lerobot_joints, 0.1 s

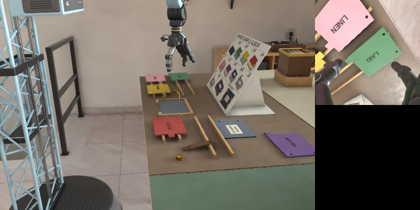R joints -11 64 23 100 -49 27 16, 631 315 85, -1 0 -100, 63 78 0, 118, tips 0 -72 176, 30 125 157, 0 69 178, -30 119 162. Torso joints 795. Camera 526 -1330 448, -1 94 -34, 100 -1 -3
{"j1.pos": -11.4, "j2.pos": 63.8, "j3.pos": 22.7, "j4.pos": 99.6, "j5.pos": -48.5, "j6.pos": 27.1, "j7.pos": 16.3, "grip.pos": 77, "thumb_x.pos": 0.0, "thumb_y.pos": -71.6, "thumb_z.pos": 175.8, "index_x.pos": 30.3, "index_y.pos": 124.8, "index_z.pos": 156.8, "middle_x.pos": 0.0, "middle_y.pos": 69.4, "middle_z.pos": 178.1, "ring_x.pos": -30.3, "ring_y.pos": 118.9, "ring_z.pos": 162.1, "t1.pos": 795.0}

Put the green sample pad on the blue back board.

{"j1.pos": -14.6, "j2.pos": 63.5, "j3.pos": 19.3, "j4.pos": 98.1, "j5.pos": -42.9, "j6.pos": 25.8, "j7.pos": 31.2, "grip.pos": 78, "thumb_x.pos": 0.0, "thumb_y.pos": -71.4, "thumb_z.pos": 175.6, "index_x.pos": 30.3, "index_y.pos": 124.3, "index_z.pos": 157.8, "middle_x.pos": 0.0, "middle_y.pos": 69.3, "middle_z.pos": 178.0, "ring_x.pos": -30.3, "ring_y.pos": 124.4, "ring_z.pos": 156.5, "t1.pos": 795.2}
